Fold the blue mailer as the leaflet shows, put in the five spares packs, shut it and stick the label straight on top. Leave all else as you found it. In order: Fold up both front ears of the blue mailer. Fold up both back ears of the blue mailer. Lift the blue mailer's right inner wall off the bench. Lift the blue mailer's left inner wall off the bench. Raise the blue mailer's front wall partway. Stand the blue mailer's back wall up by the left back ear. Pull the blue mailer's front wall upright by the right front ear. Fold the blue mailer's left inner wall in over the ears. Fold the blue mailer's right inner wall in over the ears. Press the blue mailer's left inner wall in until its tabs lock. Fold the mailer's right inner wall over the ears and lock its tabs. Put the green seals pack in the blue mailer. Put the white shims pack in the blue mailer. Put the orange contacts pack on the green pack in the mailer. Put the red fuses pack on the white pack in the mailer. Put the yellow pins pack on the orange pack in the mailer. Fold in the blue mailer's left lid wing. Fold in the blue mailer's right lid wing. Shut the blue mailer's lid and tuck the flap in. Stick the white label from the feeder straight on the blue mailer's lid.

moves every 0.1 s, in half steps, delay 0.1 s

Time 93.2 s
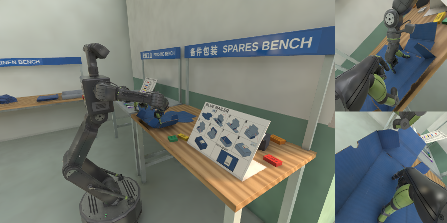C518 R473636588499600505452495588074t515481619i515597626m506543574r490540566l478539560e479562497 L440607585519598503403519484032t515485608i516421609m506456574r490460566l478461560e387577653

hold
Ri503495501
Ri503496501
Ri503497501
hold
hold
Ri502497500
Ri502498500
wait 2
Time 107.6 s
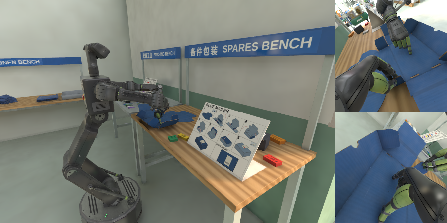C518 R473636588498600505452495588074t515482618i515598626m506543574r490540566l478539560e479562497 L476618636483598486449503586000t516461623i525449624m507449625r490457556l478458550e402565645

Rt502502502i502499500 L477492486509498485500
L473494484514498475500
Ri501497501 L469496481517498469500
L469500481519500467500
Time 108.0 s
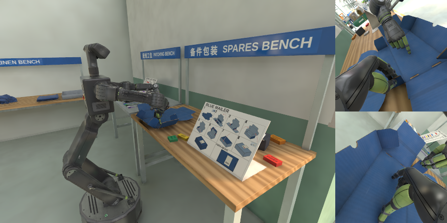C518 R473636588498600505452495588074t515482619i517599625m506543574r490540566l478539560e480562497 L472617634498600496449503586000t516461623i525449624m507449625r490457556l478458550e386566657

Ri500496501 L469504481519500467500
L470510479519500467500
Ri500495501 L470514479519500469500
L468518477516500475500
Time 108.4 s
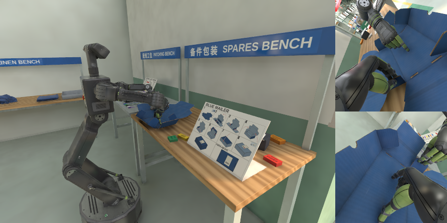C518 R473636588498600505452495587075t515482619i517599625m506543574r490540566l478539560e480562497 L468617632520598509449503586000t516461623i525449624m507449625r490457556l478458550e375567663

Ri500494501 L466524475509500483500
L466528473505500492500
L466534475
Ri500493502 L468540477
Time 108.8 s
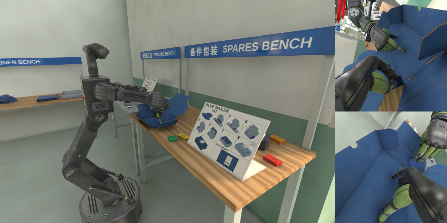C518 R473636588499600505452495587075t514481619i516599625m506543574r490540566l478539560e479562497 L462619627535592517449504586000t516461623i525449624m507450624r490457556l478458550e364569666

L470544479
L473546484t505469484m497514491e486510499
Rt504503501i500493501 L479546490e492510497
L488544497
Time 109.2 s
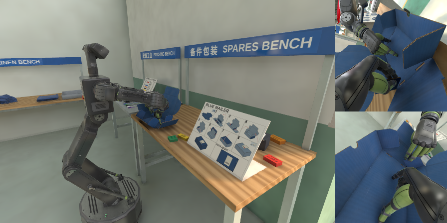C518 R472636588499600505452495587074t514481619i515598626m506543574r490540566l478539560e479562497 L456625623535592517449504586000t515461623i525449624m507450623r490457556l478458550e361571666

L494538499
Lt506469484i495513494m497514493
L504518504
Rt504502502
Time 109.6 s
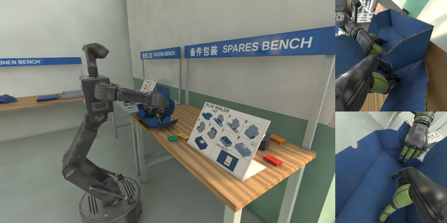C518 R472636588499600505451495587074t514482618i515599625m506543574r490540566l478539560e479562497 L455629622535592517449504586000t516461623i526449624m507450623r490457556l478458550e361572665

hold
Li494515493
hold
hold
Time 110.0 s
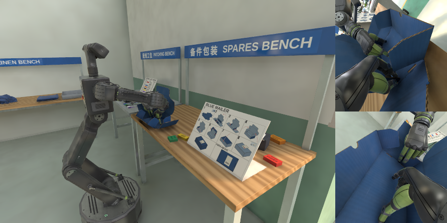C518 R472636588499600505451495587074t514481619i515599625m506543574r490540566l478539560e479562497 L455629622535592517449504586000t517461623i528449625m507449623r490457556l478458550e361572665

Ri501493502
Li491515492m498514493
hold
hold
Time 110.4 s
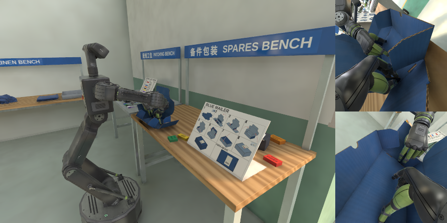C518 R472636588499600505451495587074t514481619i515598626m506543574r490540566l478539560e479562497 L455629622535592517449504586000t517461623i528449624m506450624r490457556l478458550e361572665

hold
Ri501494501 Li491516492m499514492
hold
Ri501495501
hold
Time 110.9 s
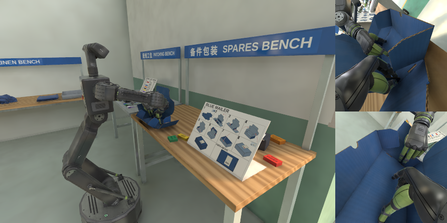C518 R472636588499600505452495587074t514481619i515599626m506543574r490540566l478539560e479562497 L455629621535592516449504586000t516460623i524448625m507449624r490457556l478458550e361572665

Li495516492m498514493
hold
hold
Li492516491
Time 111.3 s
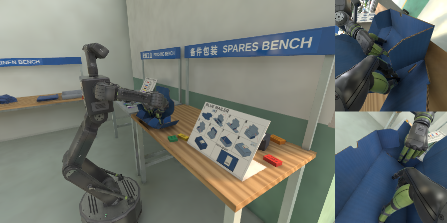C518 R472636588499600505452495587074t514482619i515599626m506543574r490540566l478539560e479562497 L455629622535592516449504586000t517461623i527449625m506450624r490457556l478458550e361572665

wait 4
L501512506
hold
Ri501494501
hold
hold
hold
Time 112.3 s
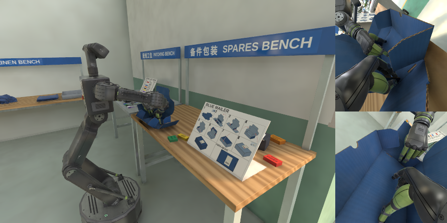C518 R473636588499600505452495587074t514482619i515599625m506543574r490540566l478539560e479562497 L455629622535592516449504586000t516461623i525448624m506449624r490457556l478458550e361572665

hold
Ri501493502
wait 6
Ri501494501 Lt504470485
hold
Ri501495501
hold
Ri501494501
hold
hold
hold
Ri501493502
Ri501492502
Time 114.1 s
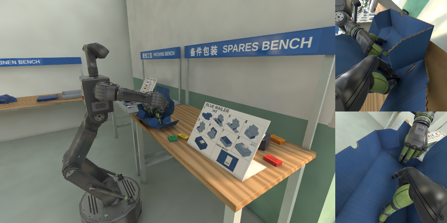C518 R473636588499600505452495587074t514481619i515599626m506543574r490540566l478539560e479562497 L455629622535592516449504586000t516461623i525448624m506449624r490457556l478458550e361572665

hold
R497522492
R501490486
R506452480492498499500
R510418481t501502502e506448474
R506404476t498503503i499510498e505444468
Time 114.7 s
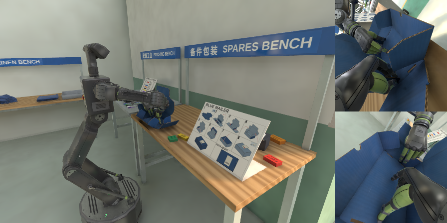C518 R474630586499600502451498587069t518484620i516592627m506543574r490540566l478539560e480556494 L456629622535592516449504586000t516461623i525448624m506449624r490457556l478458550e361572665

R503404460t498503502i499513497e502444456
R501408446500498500500i499512497
R501414440
R501424446
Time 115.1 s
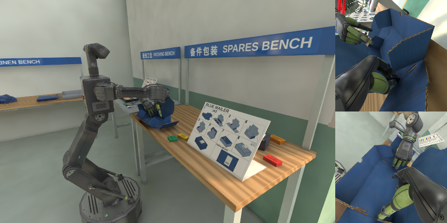C518 R474609577499600502450498587072t516487622i515604624m506543574r490540566l478539560e480546482 L456629622535592517449504586000t516461623i525449624m506449624r490457556l478458550e361572665

R501456468t499501501
R499484490
hold
hold
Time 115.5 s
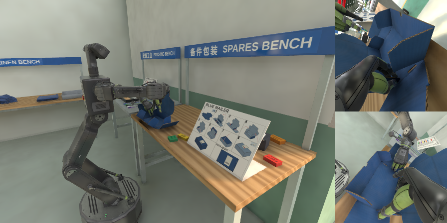C518 R475602571499600502450498587071t515488623i515606624m506543574r490540566l478539560e479544477 L456629622535592517449504586000t516461623i525448624m506449624r490457556l478458550e361572665

hold
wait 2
Lt503470485i494517491m499513493
hold
Lm499514492
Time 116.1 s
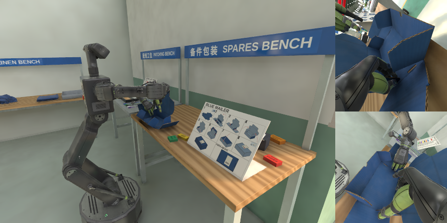C518 R475602571499600502450498587071t515488623i515606624m506543574r490540566l478539560e479544478 L456629622535592517449504586000t515460623i524448624m505449624r490457556l478458550e361572665

Lm500516491
hold
Lm499513493
R498498496500500498500t500510502i499495502
R494496479509500487500t500516502i499489502
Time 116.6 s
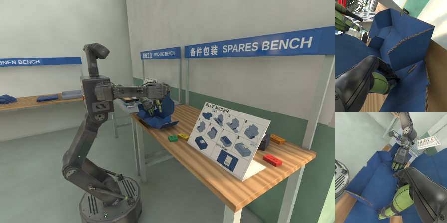C518 R475602571499600502450498587071t515488623i515606624m506543574r490540566l478539560e479544477 L456629622535592517449504586000t515460623i524448624m506449624r490457556l478458550e361572665

R489496463516500473500t500515501i500489501e480488434
R484504452521498468500t500510500i500488500
R484514452521498468500t500508500i500490500
R485522459518500471500t500512500i500488500
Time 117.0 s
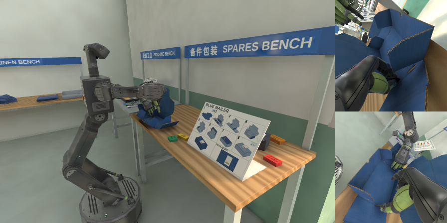C518 R473602564518597514449497586046t515506625i515590625m506543574r490540566l478539560e473544462 L456629622535592517449504586000t515460623i524448624m506449624r490457556l478458550e361572665

R489522469514498479500t500512500i500488500
R493514483507498489500i500489500
Rt500508500i500488500
R498500502t500508500i500495500
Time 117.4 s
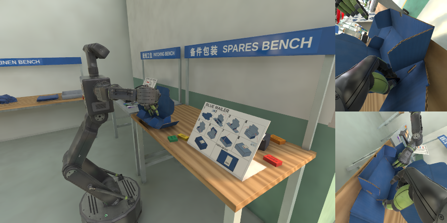C518 R472606558530593522448496585027t515518625i515576626m506543574r490540566l478539560e469546455 L456629622535592517449504586000t515460623i524448624m506449624r490457556l478458550e361572665

R498500502500500500500t500503500i500494500
Ri500498500
Rt501504499i501492499m500500499r500500499l501500499
Rt500502500i500499500m500501500l501500500
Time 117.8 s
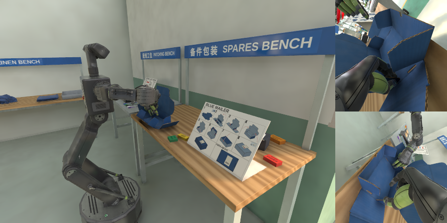C518 R472606559530593522448496585019t515522625i515570626m506543574r490540566l478539560e469546455 L456629622535592517449504586000t515460623i524448624m506449624r490457556l478458550e361572665

Rt500502500m500501500
Rm500500501
hold
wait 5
R498502500
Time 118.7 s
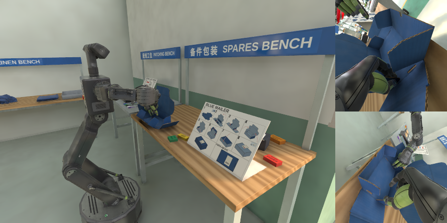C518 R472606559530593522448496585016t515525625i515569626m506543575r490540566l479539559e469546455 L456629622535592517449504586000t515460623i524448624m506449624r490457556l478458550e361572665

R500524500
R500550500
R500562500
R498558502
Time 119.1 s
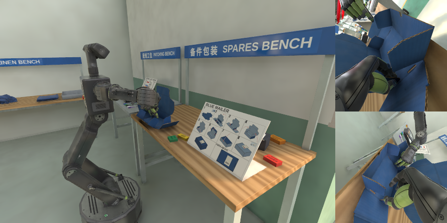C518 R472615559530593522448497585016t515525625i515569626m506543575r490540566l479539559e470549457 L456629622535592517449504586000t515460623i524448624m506449624r490457556l478458550e361572665

R498534500
R498510500
hold
hold
hold
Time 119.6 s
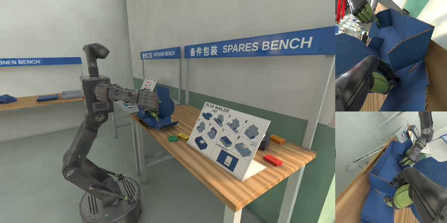C518 R472619559530593522448497585016t515525625i515569626m506543575r490540566l479539559e470551457 L456629622535592517449504586000t515460623i524448624m506449624r490457556l478458550e361572665

hold
hold
R498496500
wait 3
Rt500506500i500494500
hold
Rt500506500i500494500
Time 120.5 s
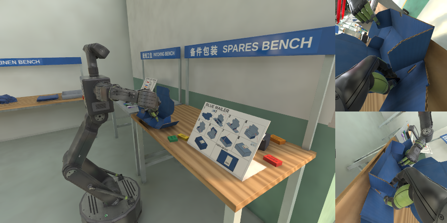C518 R472619559530593522448496585015t515526625i515568626m506543575r490540566l479539559e470551457 L456629622535592517449504586000t515460623i524448624m506449624r490457556l478458550e361572665

Rt500506500i501493500
Rt500505500i501494500
Rt500505500i501493500
Rt500506500i501493500
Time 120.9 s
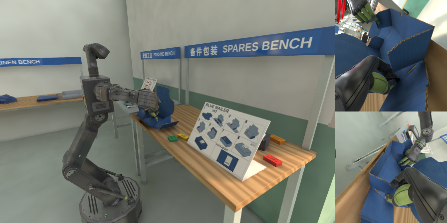C518 R472619558530593522448497585001t515534625i516559626m506543575r490540566l479539559e470551457 L456629622535592517449504586000t515460623i524448624m506449624r490457556l478458550e361572665

Rt500506500i501494500
Rt500506500i501495499
Rt500504498i500494498m500500499
Rt501512495i502486495m500500497r500500498l500500498
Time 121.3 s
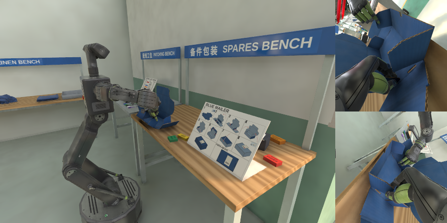C518 R472619558530593522448496585000t515539625i517554626m506543575r490540566l479539559e470551457 L456629622535592517449504586000t515460623i524448624m506449624r490457556l478458550e361572665

Rt502519492i504479491r500500497
Rt502522491i504477490m500500497l501500497
Rm500500497r500500497l501501497
Rm500500497r500500497
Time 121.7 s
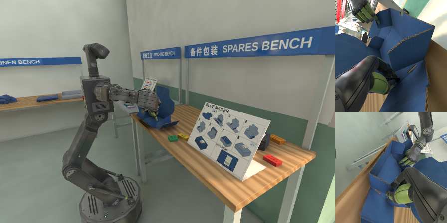C518 R472619559530593522448496585000t515540624i517552626m506544571r490540563l479539556e470551457 L456629622535592517449504586000t515460623i524448624m506449624r490457556l478458550e361572665

Rm500500497l500500498
Rm500500497r500500497l500500498
R508502505496500506500t503530485i505470483m500500497l500500498e509490515
R523510514489500517500t503532483i506467481m500500497r500501497l500501498
R532516521484500525500m500500497l500501498
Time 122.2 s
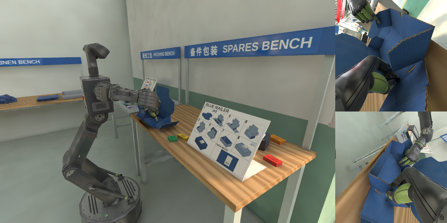C518 R472619559529593521448496585000t516540624i517552626m506544567r490540559l479540553e471550458 L456629622535592517449504586000t515460623i524448624m506449624r490457556l478458550e361572665

R532520521484498529500r500501498 Lm499514492
R531524519484498529500t504532483m500501498r500501499l500501499
R529530516484498527500r500501499l500501499
R525534514484498525500m500501499r500501499 Lt503470485m499513493
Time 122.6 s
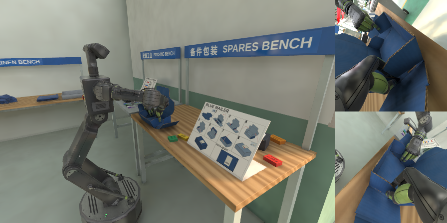C518 R479624563506599508448496586000t516540624i517552626m506544563r490541557l478541551e477553472 L456629622535592517449504586000t515460623i524448624m506449624r490457556l478458550e361572665

R517534511486498523500
R509526507489500515500 Lm499514492
R502516500494500505500 Lm501517490
hold
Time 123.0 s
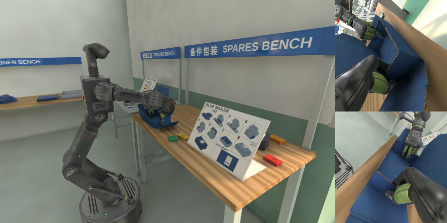C518 R482629565492600500448496586000t516540624i517552626m506545563r490542556l478542551e478557480 L456629622535592516449504586000t514460623i524448624m504449624r490457556l478458550e361572665

Lm499514492
hold
R498508496500500500500
R498508496498500504500 Lm498512493
R498510496496500506500
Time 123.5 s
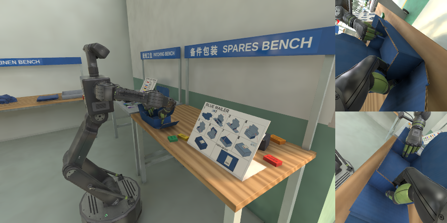C518 R482629565491600500449496586000t516540624i517552626m506545563r490542556l478542551e479557480 L456629622535592517449504586000t515460623i524448624m507449624r490457556l478458550e361572665

R498510496496498506500 Lm498511495
R501512494496500504500 Li495518491m497509496
R501512494
Li495517491m497510495
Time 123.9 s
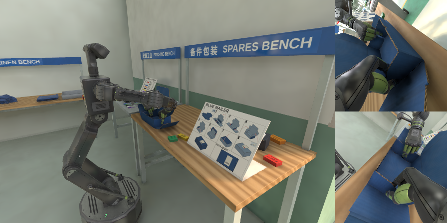C518 R482629566488599498449496586000t516540624i517552626m506545563r490542556l478542550e479558482 L456629622535592517449504586000t515460623i523448625m508449625r490457556l478458550e361572665

Lt504471485m497512493
hold
L500508500t502484494i497509496m498506497
L500504500t499500500i499500500m501500500
